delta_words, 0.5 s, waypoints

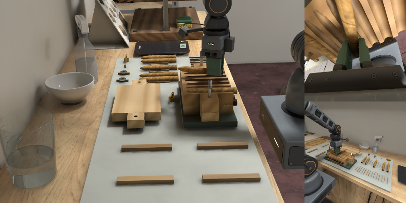R 159 430 1209, 0 100 1, 38 -1 92, 17. Base. Camera 557, -1 40 92, 100 3 0

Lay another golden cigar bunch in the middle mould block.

R right 28 down 16 near 50 ccw 22 close 3 B500500500
